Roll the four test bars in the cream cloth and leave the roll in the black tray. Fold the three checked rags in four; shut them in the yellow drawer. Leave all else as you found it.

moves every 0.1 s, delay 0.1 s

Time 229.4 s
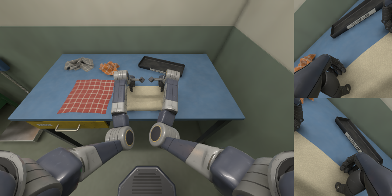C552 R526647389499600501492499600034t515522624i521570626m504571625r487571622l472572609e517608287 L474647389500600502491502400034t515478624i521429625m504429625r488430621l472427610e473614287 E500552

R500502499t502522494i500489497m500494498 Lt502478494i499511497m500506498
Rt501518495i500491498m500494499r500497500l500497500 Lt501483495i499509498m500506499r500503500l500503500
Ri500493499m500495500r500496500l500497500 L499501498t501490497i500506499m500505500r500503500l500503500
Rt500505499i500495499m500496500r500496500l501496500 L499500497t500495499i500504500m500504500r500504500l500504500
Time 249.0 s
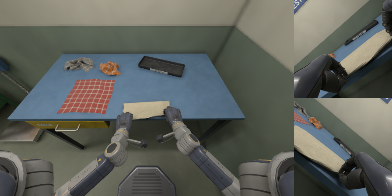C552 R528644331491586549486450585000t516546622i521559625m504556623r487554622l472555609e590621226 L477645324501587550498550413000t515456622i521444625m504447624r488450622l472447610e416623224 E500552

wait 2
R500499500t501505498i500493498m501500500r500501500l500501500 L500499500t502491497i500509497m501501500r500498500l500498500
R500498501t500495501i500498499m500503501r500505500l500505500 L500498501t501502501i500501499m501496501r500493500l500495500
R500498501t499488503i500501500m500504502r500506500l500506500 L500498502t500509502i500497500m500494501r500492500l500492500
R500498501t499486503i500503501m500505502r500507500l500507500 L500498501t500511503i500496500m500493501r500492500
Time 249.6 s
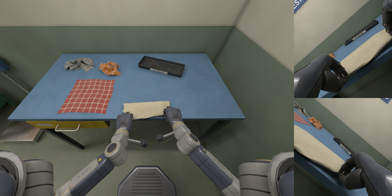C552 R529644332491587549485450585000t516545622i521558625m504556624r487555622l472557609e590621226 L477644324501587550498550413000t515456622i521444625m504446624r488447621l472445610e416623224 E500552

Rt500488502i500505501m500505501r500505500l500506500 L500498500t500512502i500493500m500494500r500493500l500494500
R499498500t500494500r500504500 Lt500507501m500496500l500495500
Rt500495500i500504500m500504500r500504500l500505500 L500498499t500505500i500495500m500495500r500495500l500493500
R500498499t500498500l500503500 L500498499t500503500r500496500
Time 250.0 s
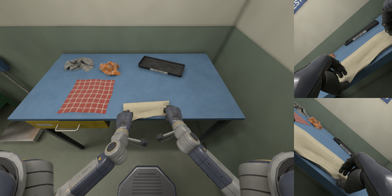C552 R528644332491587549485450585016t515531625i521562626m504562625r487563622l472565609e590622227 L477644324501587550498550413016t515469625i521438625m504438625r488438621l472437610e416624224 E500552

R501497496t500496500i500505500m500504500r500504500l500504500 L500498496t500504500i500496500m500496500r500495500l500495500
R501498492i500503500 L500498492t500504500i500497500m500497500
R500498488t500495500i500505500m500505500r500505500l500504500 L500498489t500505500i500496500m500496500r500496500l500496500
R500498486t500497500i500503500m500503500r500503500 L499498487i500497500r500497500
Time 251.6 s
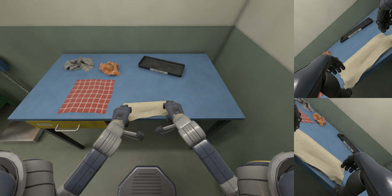C552 R527632328494595531484468594054t514513624i521581626m504581626r487582622l472584609e580628234 L475632322502595532493532405054t514488624i521419625m504419625r487418621l472416609e425628228 E500552

R498489503 L498489507496501500500m500498500
R499496500499500500500t500499500 Lt500501500
L500499498
hold
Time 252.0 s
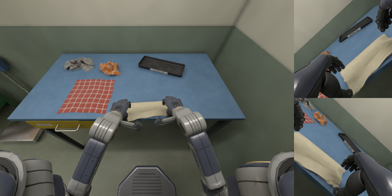C552 R527627329496597525484474595060t515509624i521584626m504584626r487585622l473587609e563633237 L474628325503597526491526404060t515490624i521416625m504416625r487415621l472413609e437632233 E500552

hold
hold
R492500508498501499500t500499500m500501500r500501500l500501500 L490498499499499500500
R484501516496501499500i500501500m500502500r500502500 L479496499498498500500
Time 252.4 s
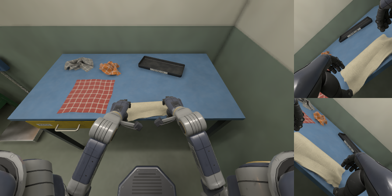C552 R526627329496597526484474595060t515509624i521584626m504584626r487585622l473587609e563633238 L474628324502597526491526404060t515491624i521416625m504416625r487415621l472413609e437632233 E500552

R480501517495501499500l500501500e430496512 L474495499497497500500
R480501516495502499500t500498500i500502500m500502500l500501500 L475495498497497500500
R481502515495502499500 L477495497497497501500
R483503515495502499500t500498500i500502500m500502500r500501500l500501500 L477495498497497501500
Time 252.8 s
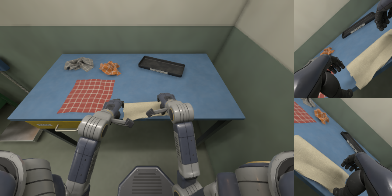C552 R519628336497598518485482597063t515508624i521586626m504586626r487587622l473589609e536631243 L464626324502598522495522403060t515491624i521416625m504416625r487415621l472413609e439632233 E500552

R483503514496501500500m500501500 L478495498498497500500
R482504512496501500500m500501500r500501500l500501500 L477495498498497500500
R481505511496502499500r500501500 L475495497498497501500
R479507512497502499500t500499500 L474495497499497501500
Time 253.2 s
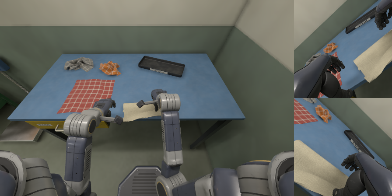C552 R511630343499599511487489599066t515506624i521587626m504587626r487587622l473589609e521626249 L454624323500598518499518402060t515491624i521416625m504416625r487415621l472413609e443633234 E500552

R479510511497501500500 L473495497500496500500
R481512510497501500500i500501500m500501500r500501500l500501500 L474495496500496500500
R485511508497501500500 L480496497500496500500
R490511505497501500500 L487497497500496500500
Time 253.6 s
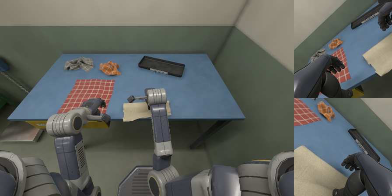C552 R502635348500600505489495599067t515506625i521588626m504588625r487588622l472590609e515622253 L442622322499599517505517402060t515491624i521416625m504416625r487415621l472413609e448633236 E500552

R495510501498501500500 L494498498
R499509499
R501509499e501501496
R501508499
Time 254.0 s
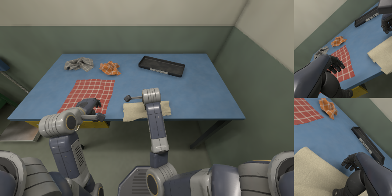C552 R499639349500600502491498600067t515506625i521588626m504588625r487589622l472590609e514622253 L438621321499599517508517402060t515491624i521416625m504416625r487415621l472413609e449633238 E500552

R501508499
R501508499
R501507499
R501507499
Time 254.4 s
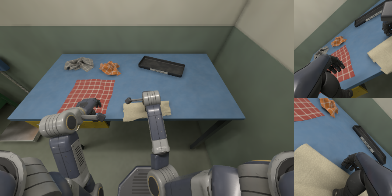C552 R499643349500600502491498600067t515506625i521588626m504588625r487589622l472590609e515623252 L438621322499599517508517402060t515491624i521416625m504416625r487415621l472413609e449633238 E500552

R501507499
R500506499
hold
hold
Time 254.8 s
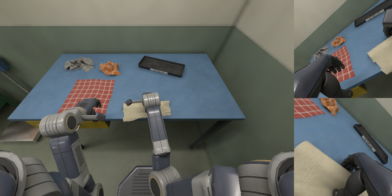C552 R499646349500600502491498600067t515506625i521588626m504588625r487589622l472590609e517624251 L438621322499599517508517402060t515491624i521416625m504416625r487415621l472413609e449633238 E500552

R501499499
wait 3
Rt500503500i500497500m500496500r500496500l500497500
R501498499t500505500m500495500r500495500l500496500
Ri500497500m500495500r500495500l500497500
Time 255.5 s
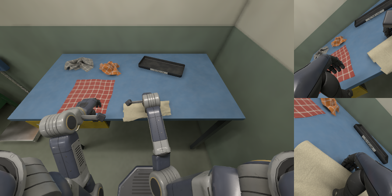C552 R499647349500600502491498600066t515506625i521588626m504588626r487588622l473589609e517624251 L438621322499599517508517402060t515491624i521416625m504416625r487415621l472413609e449633238 E500552

Rt500504500i500496500m500497500r500497500l499501499
Rt500501500i500501500m500499500r500496500l499500498
Rt500507500i500498500m500498500r500495500l499498498
Rt500501500m500499500r501500500l500504498
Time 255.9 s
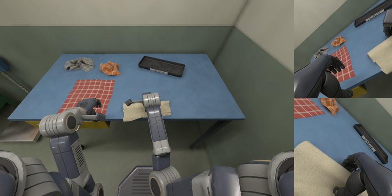C552 R499646349500600502491498600057t515511625i521584626m504583626r487582622l473583611e517624251 L438621322499599517508517402060t515491624i521416625m504416625r487415621l472413609e449633238 E500552

Rt500504500i500497500m500498500r500497500l500499499
Rt499500500m500498500r500500499l500499500
Rt500504500i500498500r500496500l500495500
Rt501513498i500494499m500496499r500497500l500496500
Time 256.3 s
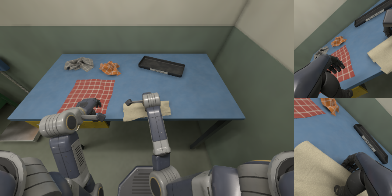C552 R499646349500600502491498600052t515514625i521582626m504580626r487579621l473581609e517624251 L438621322499599517508517402060t515491624i521416625m504416625r487415621l472413609e449633238 E500552

Rt500502500i500499500m500499500
Rt500508499i500495500m500496500r500496500l500496500
Rt501513497i500491499m500494499r500495500l500496500
Rt501520495i500487498m500492498
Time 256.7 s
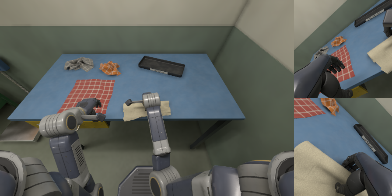C552 R499646349500600502491498600039t515523624i521577626m504577625r488574622l473576609e517624251 L438621322499599517508517402060t515491624i521416625m504416625r487415621l472413609e449633238 E500552

Rt501517496i500489498m500492499r500496500l500496500
Rt501515496i500490498m500494499r500496500l500496500
Ri500489498m500493499r500495500l500496500
Rt501517495m500493499l500497500
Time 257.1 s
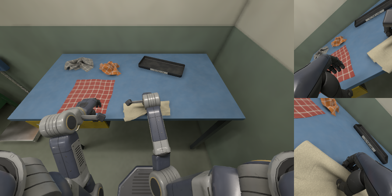C552 R499646349500600502491498600028t516529623i521572625m504572625r487571622l473571609e517624251 L438621322499599517508517402060t515491624i521416625m504416625r487415621l472413609e449633238 E500552

Ri499489498m500493499r500495500
R500500499i499489498l500498500
Rt501518494i500488497m501492498r500495499l500498500
Rt501519494l500498500
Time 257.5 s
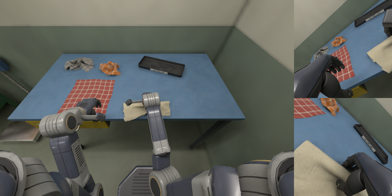C552 R499646349500600502491498600027t516529623i520571625m503571625r487570623l472569609e517623251 L438621322499599517508517402060t515491624i521416625m504416625r487415621l472413609e449633238 E500552

hold
hold
R501497499
R501494499
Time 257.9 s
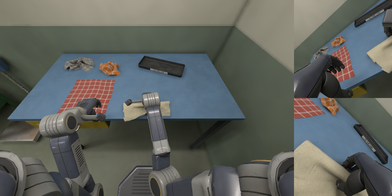C552 R499646349500600502491498600027t516528623i521571625m504570625r487569622l472568609e517623252 L438621322499599517508517402060t515491624i521416625m504416625r487415621l472413609e449633238 E500552

R500491501l500499500
R500489501i499488498m500493498r500496499
R501489501
R501488502t501521494
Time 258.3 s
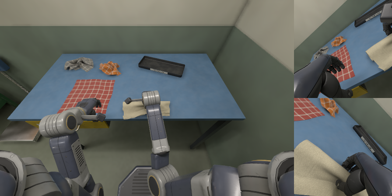C552 R499643350500600502491498600027t517528624i521570625m504570625r487568622l472567609e515623252 L438621321499599517508517402060t515491624i521416625m504416625r487415621l472413609e449633238 E500552

R501488502m500492498l500499500
R501489502i500487497r501496500
R500489503t500522493l500498500
R501488504500501500500
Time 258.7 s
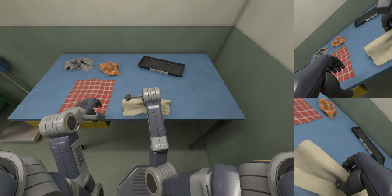C552 R499639351500600502491498600027t517528624i520570626m504569625r487566622l472566609e513621254 L438621321499599517508517402060t515491624i521416625m504416625r487415621l472413609e449633238 E500552

R502487506m501492498r500496499
R501485508500501500500i500487497
R501485510500501500500
R502486511500501500500t500523493i500486497
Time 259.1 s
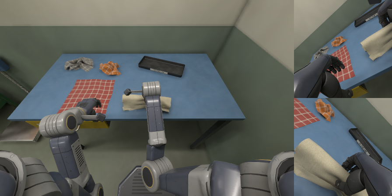C552 R499633354500600501492499600027t517527624i520570626m504569626r487566622l473565609e510618258 L438621321499599517508517402060t515491624i521416625m504416625r487415621l472413609e449633238 E500552

R503486512
R502487512501501500500m500492497
R502489512501501500500t500524492i500486496m500491497r500496499l500499500e492489511
R503490512
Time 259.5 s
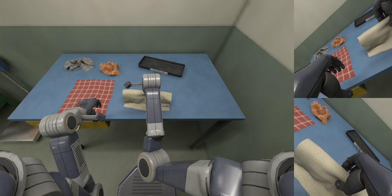C552 R499628360500600502494498600027t517527625i521569626m504568626r487566622l473565609e507613264 L438621321499599517508517402060t515491624i521416625m504416625r487415621l472413609e449633238 E500552

R502491511500501500500
R502493512500502500500
R503494512t500525492
R503493512500501500500
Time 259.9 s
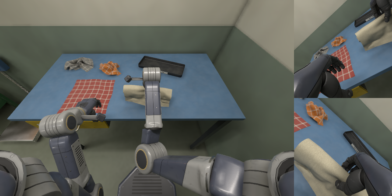C552 R500625366500600501496499600027t517527625i521569626m504568626r487565622l473564609e504609269 L438621321499599517508517402060t515491624i521416625m504416625r487415621l472413609e449633238 E500552

R503494513499501500500
R503495513
R503496513500501500500
R503496513500502500500
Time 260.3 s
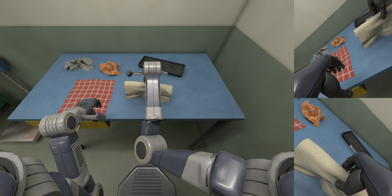C552 R501624372501600500497500600027t517527625i521569626m504568626r487565622l473564609e504605275 L438621321499599517508517402060t515491624i521416625m504416625r487415621l472413609e449633237 E500552

R502497508
hold
hold
hold
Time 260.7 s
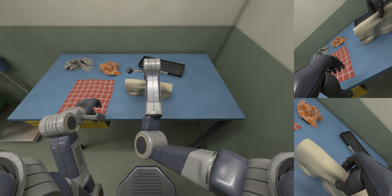C552 R502623375501600500498500600027t517527625i521569626m504568626r487565622l473564609e504603278 L438621321499599517508517402060t515491624i521416625m504416625r487415621l472413609e449633237 E500552

hold
hold
R502499498
hold
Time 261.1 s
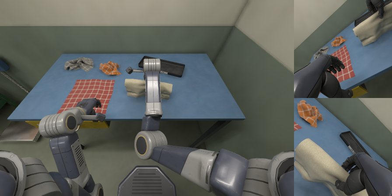C552 R502623375501600500498500600027t517527625i521569626m504568626r487565622l473564609e504603278 L438621321499599517508517402060t515491624i521416625m504416625r487415621l472413609e449633237 E500552

hold
hold
hold
hold
